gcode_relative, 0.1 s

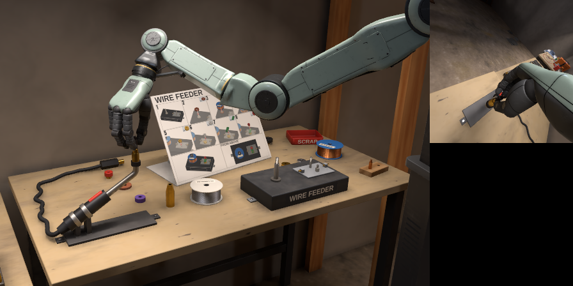R 396 595 238, 0 0 -100, -68 73 -1, 17, tips 20 38 148, 31 74 150, 8 74 150, -13 48 79. Base. Camera -801 703 675, 91 -24 -35, -25 -97 2

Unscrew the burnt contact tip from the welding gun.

G91 G1 X0.0 Y-0.3 Z0.3 A-0.1 B0.0 C-7.8 S17.4
